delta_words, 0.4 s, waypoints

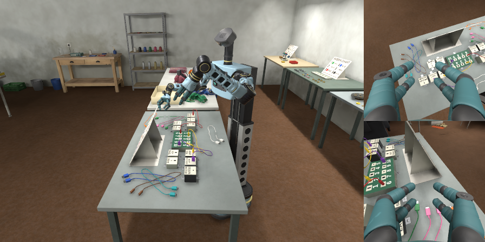R -183 701 1759, -28 58 -77, -93 1 36, 33, tips 19 -25 131, 19 25 131, -19 25 131, -19 -25 131. L -16 383 1088, -51 83 22, 39 0 92, 40, tips 19 28 131, 19 -28 131, -19 -28 131, -19 28 131. Base. Camera 888, -1 43 90, 100 2 0

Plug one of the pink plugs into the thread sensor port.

R left 8 down 115 away 15 tipnear 15 ccw 7 tipleft 5 close 2t500501501i500500500m500499500r500501500 L left 1 down 1 tipaway 0i500500500m500500500r500500500 B500500500
